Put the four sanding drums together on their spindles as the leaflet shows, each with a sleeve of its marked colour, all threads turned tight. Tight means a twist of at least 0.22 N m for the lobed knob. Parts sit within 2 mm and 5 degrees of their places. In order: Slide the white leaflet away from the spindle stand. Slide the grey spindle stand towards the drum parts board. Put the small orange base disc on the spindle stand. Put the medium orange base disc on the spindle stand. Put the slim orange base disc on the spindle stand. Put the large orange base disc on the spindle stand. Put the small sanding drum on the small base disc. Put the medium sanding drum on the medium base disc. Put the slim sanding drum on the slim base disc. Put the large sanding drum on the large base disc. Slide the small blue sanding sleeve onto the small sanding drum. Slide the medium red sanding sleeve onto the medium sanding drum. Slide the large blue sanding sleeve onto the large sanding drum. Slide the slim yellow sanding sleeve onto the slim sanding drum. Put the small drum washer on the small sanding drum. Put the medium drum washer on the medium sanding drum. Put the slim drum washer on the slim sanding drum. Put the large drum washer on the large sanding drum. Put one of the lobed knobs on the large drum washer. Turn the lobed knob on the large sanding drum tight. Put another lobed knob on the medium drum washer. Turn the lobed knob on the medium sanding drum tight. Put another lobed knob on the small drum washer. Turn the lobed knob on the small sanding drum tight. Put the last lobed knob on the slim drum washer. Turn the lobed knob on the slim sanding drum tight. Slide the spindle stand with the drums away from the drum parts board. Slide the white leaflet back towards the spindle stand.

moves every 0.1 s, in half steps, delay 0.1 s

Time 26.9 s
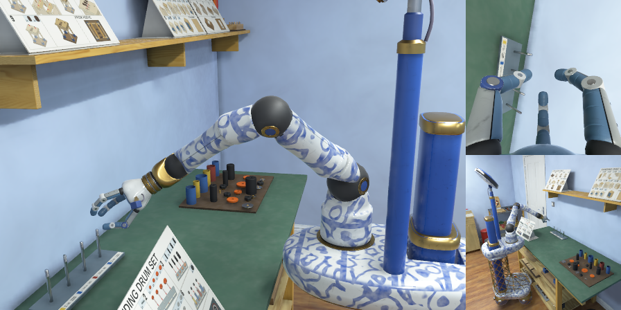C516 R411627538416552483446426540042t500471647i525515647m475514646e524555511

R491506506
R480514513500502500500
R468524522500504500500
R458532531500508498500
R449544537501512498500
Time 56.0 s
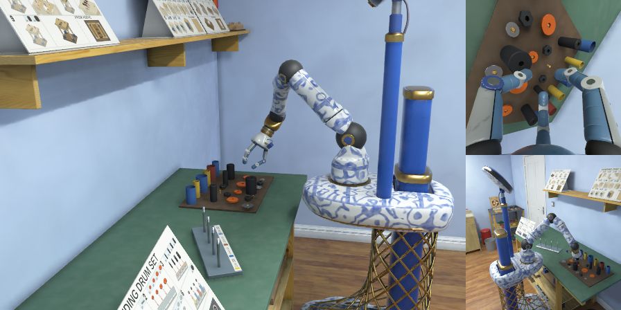C516 R514656747447582478416450520042t500471647i525514647m475514646e558549702

R500496502e551480533
Re531490517
hold
hold
hold
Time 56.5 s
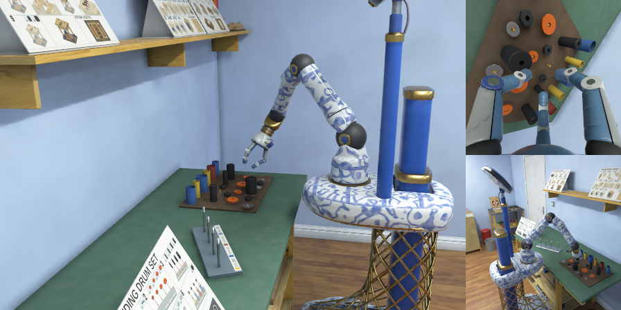C516 R514656747447582478416450520042t500471647i525514647m475514646e568545708

hold
R499504515501500498500t500495500i505503500m496503500
R497506532503500495500t500492500i507504500m493504500
R498512550505500488500
R497516564508500482500
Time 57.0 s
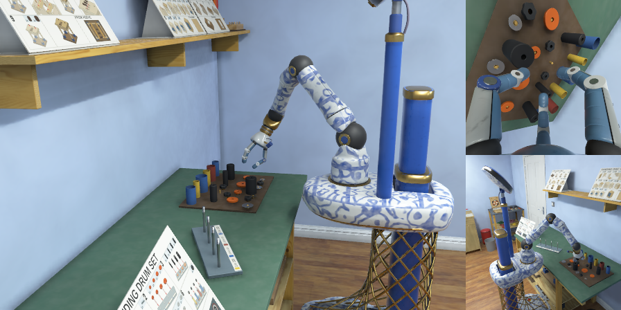C516 R514656750448583478415452519050t500467647i529516647m472517646e567547709

R495518573510500475500
R494520576513500468500
R494524578516500465500
R494526576516500465500
R494530576516502465500
